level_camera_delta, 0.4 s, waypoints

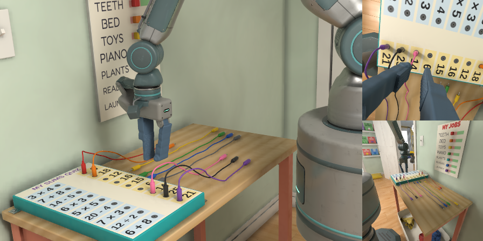R -97 414 1104, -2 100 1, -75 -3 66, 24. Base. Camera 535, -2 29 96, 100 5 0

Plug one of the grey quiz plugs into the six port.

R505500559465496534504 B500500500
